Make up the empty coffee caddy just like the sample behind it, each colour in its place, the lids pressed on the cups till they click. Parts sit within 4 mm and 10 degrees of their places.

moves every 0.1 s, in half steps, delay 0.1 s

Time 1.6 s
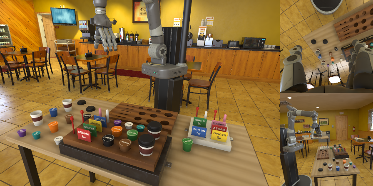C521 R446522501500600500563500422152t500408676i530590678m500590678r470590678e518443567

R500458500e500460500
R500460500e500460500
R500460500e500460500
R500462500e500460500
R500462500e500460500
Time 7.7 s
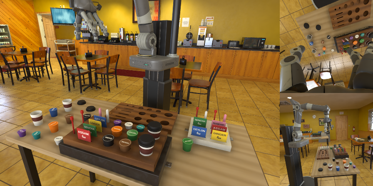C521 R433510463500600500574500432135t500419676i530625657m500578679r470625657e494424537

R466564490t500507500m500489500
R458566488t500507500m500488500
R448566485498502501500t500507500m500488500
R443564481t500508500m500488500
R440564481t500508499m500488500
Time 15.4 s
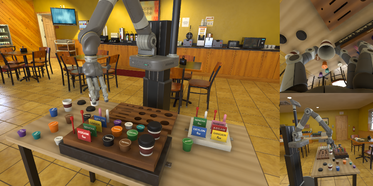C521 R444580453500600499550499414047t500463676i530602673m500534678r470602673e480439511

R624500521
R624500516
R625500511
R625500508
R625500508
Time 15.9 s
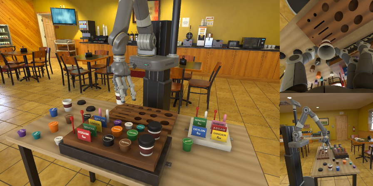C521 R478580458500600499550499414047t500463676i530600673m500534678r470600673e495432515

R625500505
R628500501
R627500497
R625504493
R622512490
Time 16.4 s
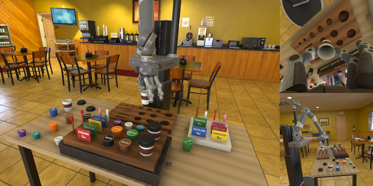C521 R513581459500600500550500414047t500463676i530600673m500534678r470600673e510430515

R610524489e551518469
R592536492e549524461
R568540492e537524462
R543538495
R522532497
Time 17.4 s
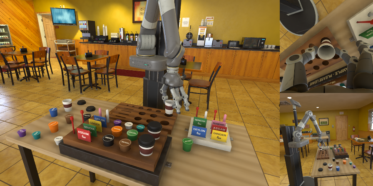C521 R543594456500600500550500414047t500463676i530600673m500534678r470600673e525439501

hold
R498504501t500506499m500490498r500500501
R498508501t500508498i500498502m500488497r500498502
R500508503i500496502r500496502
R500508503i500496502m500488497
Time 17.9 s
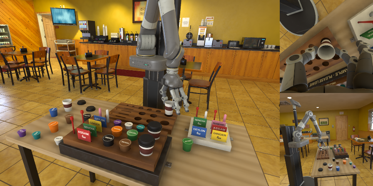C521 R543595456500600500550500414046t500463676i530599674m500533678r470599674e526439500

R500508503t500508498i500497501r500497501
R498510501i500498501r500498501
R498518501
R498524501
R500524500
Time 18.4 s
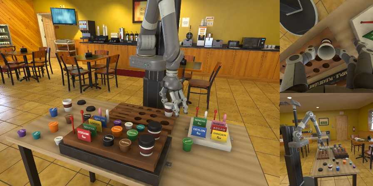C521 R543599457500600500551500414046t500464676i530595676m500533678r470595676e526441498

R500520500
hold
R500502500
hold
hold
R500504500t500506499m500490498
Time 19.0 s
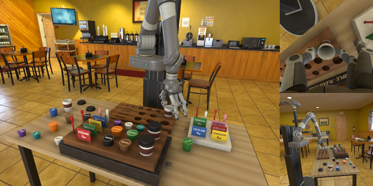C521 R543603456500600500550500414046t500464676i530595676m500533678r470595676e527444495

R500506500t500502500m500497500
R500504500t500499500m500501500
Rt500498500m500502500
Rt500497500m500503500
Rt500496500m500504500
Rt500494500i500514492m500505500r500515492
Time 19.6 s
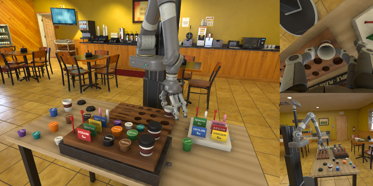C521 R543603456500600500550500414051t500462676i530595676m500536678r470595676e528444495

R500496500t500496500i500520489r500520489
R500484500t500497500i500520488m500503500r500519488
R500468500i500516489r500515489
R500448500i500511491r500511491
R500440493r500508494
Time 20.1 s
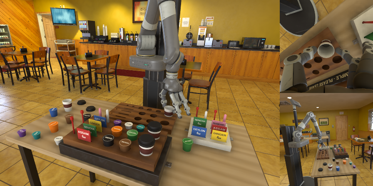C521 R543600456500600500551499414061t500457676i530617664m500541678r470616664e527442497

R502450479i500504497
R506470457i500502498r500502498
R511486429500502500500
R514498405
R515508389500504500500
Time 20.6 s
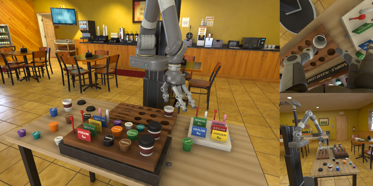C521 R545589447500600499550499413061t500456676i530624657m500541678r470624657e524439501

R517518381
R517530378500502500500
R517538378500502500500
R517542381497504500500
R516538394
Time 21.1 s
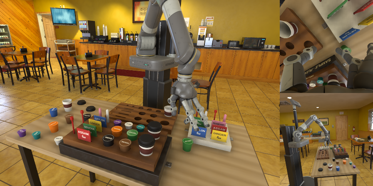C521 R549595415500600501548501412061t500456676i530624657m500541678r470625657e527457482

R513530413497502500500
R509522435
R505514458
R504506478
R501502492
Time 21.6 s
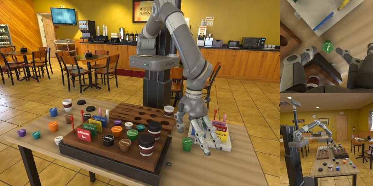C521 R552603393500600501546501411061t500456676i530624657m500541678r470625657e530476470

hold
hold
hold
R498516501t500505500m500495500
R498532501
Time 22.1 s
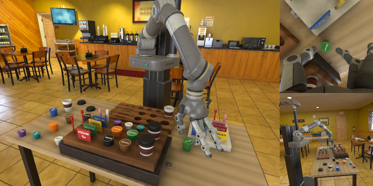C521 R552603392500600500546500411061t500456676i530624657m500541678r470625657e530477470

R498536501t500505500m500495500
R500526500t500505500m500495500
R498512501t500505500m500495500
R498504501t500505500m500495500
Rt500505500m500495500
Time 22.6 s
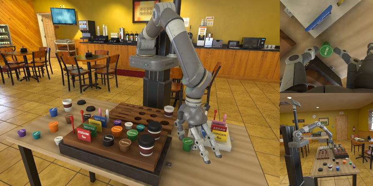C521 R552610392500600500546500411048t500463676i530624657m500534678r470625657e530482468

Rt500505500m500495500
Rt500505500m500495500
Rt500501499m500498499
R500498500t500503499i500497503m500494498r500495504
R500490500i500495505r500493506
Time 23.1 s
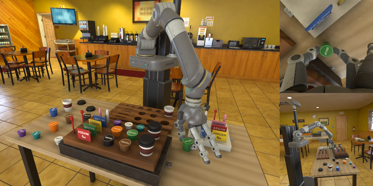C521 R552610392500600500546500411039t500467676i530624657m500530678r470624657e530481468

R500476503t500504499i500493506m500493498r500492506
R497456507500502500500i500492506m500494499r500493506
R494438512500504500500i500492506r500493505
R485432530500508500500i500492506r500493505
R475440552500514500500i500492505r500492505
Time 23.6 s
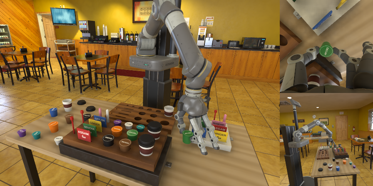C521 R551599394500600499544499410038t500467676i530614665m500529678r470613666e529475471

R461460574500520500500
R454480591500526500500i500496502r500495503e489426551
R449492602503528500500e492432552
R450496606503528500500
R447500605503530500500
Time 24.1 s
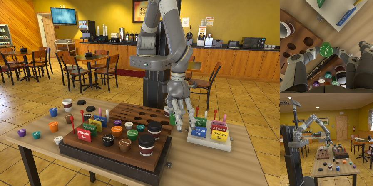C521 R539592417500600499523499403038t500467676i530607670m500529678r470606670e526454485

R447502605503530500500
R449504602500528500500
R453508596501526502500
R458516583503522500500
R467526565503518500500
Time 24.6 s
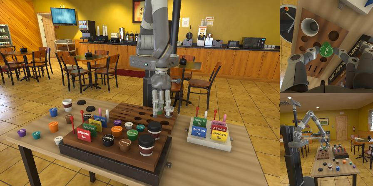C521 R526593445500600499497499400038t500467676i530606670m500529678r470605671e521441498

R477530543503512500500
R487530526502508499500
R495524513500504500500
R498518504
R500512500
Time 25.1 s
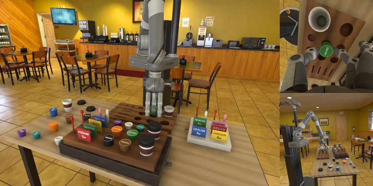C521 R521600454500600499488499401038t500467676i530606670m500529678r470605671e519441497

hold
R500502500
hold
R500500500
hold
R500502500t500505499i500499501m500492498
R500512500t500508498i500495503m500489497r500496502
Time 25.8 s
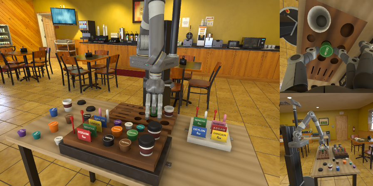C521 R521602454500600499488499401038t500467676i530606670m500529678r470605671e520442495

R497524500i500493504m500488497r500493504
R497524500t500508498i500492504r500493504
R500518500i500493503r500494503
Rr500496502
hold
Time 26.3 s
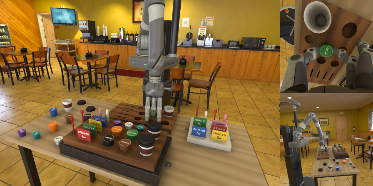C521 R521606453500600499488499401037t500468676i530598675m500529678r470598675e520446491

hold
R500504503t500506499i500499501m500491498
R500506503t500502499i500500501m500497499
Rt500499500i500501500m500501500r500501500
R500502500t500498500i500500499m500502500
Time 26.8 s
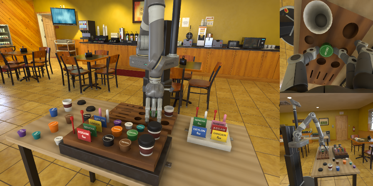C521 R521608454500600499488499401038t500468676i530596676m500529678r470596676e520446491

Rt500497500m500503500
Rt500495500m500504500
Rt500494500i500513493m500505500r500513492
R500494500t500494500i500521488m500506500r500517490
R500486500t500495500i500521488m500506500r500516490
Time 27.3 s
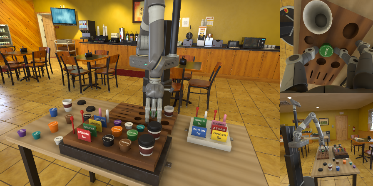C521 R521608454500600499488499401049t500462676i530602672m500535678r470603672e520447490

R498470501i500512492r500515489
R498448501i500509493r500512491
R494430499500502500500i500506495r500509493
R480420499500506500500i500505496
R460422499502512499500i500503498r500501499
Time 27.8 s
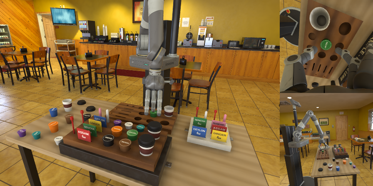C521 R520595454500600499487499401058t500458676i530623659m500540678r470624658e519439499

R436436496503518500500
R412456493503524500500
R394478491500530500500r500502498
R381492490500534500500
R377498491500536500500i500502498
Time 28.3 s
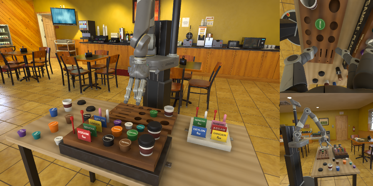C521 R498582452500600499465499406058t500458676i530623658m500540678r470623659e511432510

R377500491500536500500
R378500493501536502500
R379500491501536502500
R379502491500536500500
R378510493500534500500
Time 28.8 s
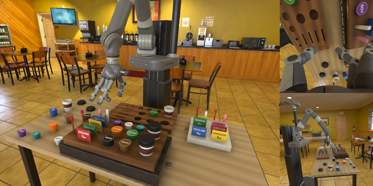C521 R461582449501600500433500426058t500458676i530623659m500540678r470623659e496438504

R378522493498534501500e452540463
R378538490498534501500
R380552489500536503500
R379560491500536503500
R385556492498534501500
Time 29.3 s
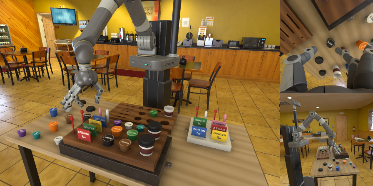C521 R431591447500600501414501449058t500458676i530623659m500540678r470623659e483449494

R395546493498530501500
R413536495498524501500
R435528494498518501500
R458518495500512503500
R477510499500508503500
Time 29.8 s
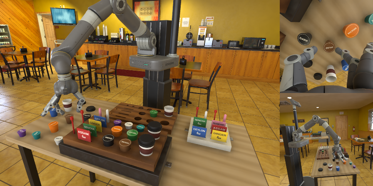C521 R406602446501600501404501471058t500458676i530623659m500540678r470623659e468467487

hold
R497500500498500501500
hold
hold
R502516499t500505500i500502498m500495500r500502498
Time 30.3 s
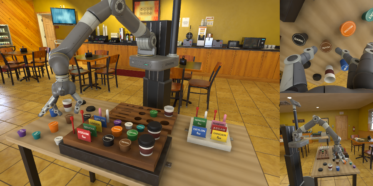C521 R404603446500600500404500473058t500458676i530623659m500540678r470623659e466469487

R503532500
R501536502m500495500
R500526500498500501500t500505500m500495500
R500512500t500505500m500495500
R501504502m500495500
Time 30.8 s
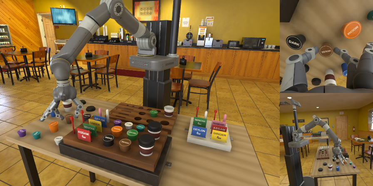C521 R405610446500600500404500473046t500464676i530622659m500533678r470622660e465472485

Rt500505500m500495500
Rt500504500m500495500
Rt500501500m500498499
Rt500503499i500500499m500493498r500500499
R500498500i500497503r500497502
R500490500t500504499i500496504r500496503
